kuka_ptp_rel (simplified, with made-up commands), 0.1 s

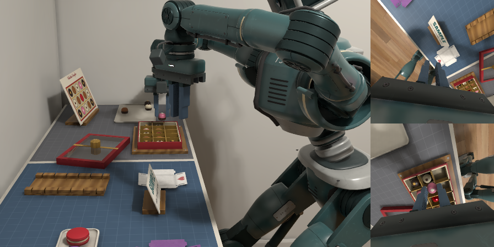R joints 114 71 -111 124 -83 88 -24, 366 -297 73, 0 -2 -100, -97 25 -1, 25. L joints 125 41 -103 105 -62 93 -85, 410 163 205, -1 1 -100, 54 -84 -1, 16. Torso joints 257. Base. Camera 612 1070 467, -22 -93 -30, -97 23 2

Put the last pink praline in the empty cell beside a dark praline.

R: PTP_REL {A1 0.86, A2 -4.39, A3 -1.11, A4 0.87, A5 0.72, A6 -1.71, A7 3.07}
R: GRIP(23.5)
L: PTP_REL {A1 -0.04, A2 0.06, A3 -0.03, A4 0.06, A5 -0.05, A6 -0.05, A7 -0.01}
